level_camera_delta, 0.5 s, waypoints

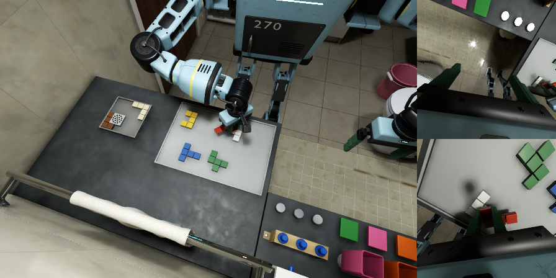R 79 743 412, 0 100 -2, -85 -1 -52, 24. L 423 551 231, 0 100 0, -98 0 21, 110. Base. Camera 803, -2 90 44, 100 2 0

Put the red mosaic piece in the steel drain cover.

R359496505500589500488 L500500500 B501500500
